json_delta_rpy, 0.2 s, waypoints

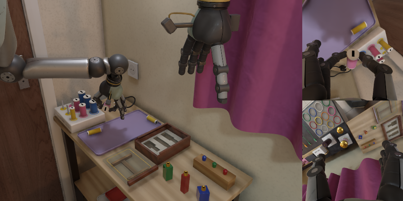R 529 -110 452, 0 0 -100, 0 100 0, 126, tips 0 -75 145, 23 74 147, 0 74 147, -23 74 147. L 358 404 128, -22 33 -92, -91 28 32, 23, tips 0 22 144, 23 -78 145, 0 -19 146, -23 -79 145. Base. Camera 283 -573 673, 24 85 -47, 96 -27 0

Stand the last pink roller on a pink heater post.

{"right": {"position": {"x": 0.2, "y": 0.0, "z": -0.1}, "rotation": {"roll": 0.0, "pitch": -0.1, "yaw": 0.0}, "index": {"index_x": 0.0, "index_y": -0.1, "index_z": 0.0}, "middle": {"middle_x": 0.0, "middle_y": -0.1, "middle_z": 0.0}, "ring": {"ring_x": 0.0, "ring_y": -0.1, "ring_z": 0.0}}, "left": {"position": {"x": -32.1, "y": 31.2, "z": 22.6}, "rotation": {"roll": -8.0, "pitch": 10.6, "yaw": -30.3}, "grip": 0.07, "thumb": {"thumb_x": 0.0, "thumb_y": -19.3, "thumb_z": -7.8}, "index": {"index_x": 0.0, "index_y": 0.4, "index_z": 0.2}, "middle": {"middle_x": 0.0, "middle_y": 28.4, "middle_z": -13.8}, "ring": {"ring_x": 0.0, "ring_y": 0.8, "ring_z": 0.4}}, "base": {"forward": 0.1, "left": 0.7, "turn_left": 0.0}}
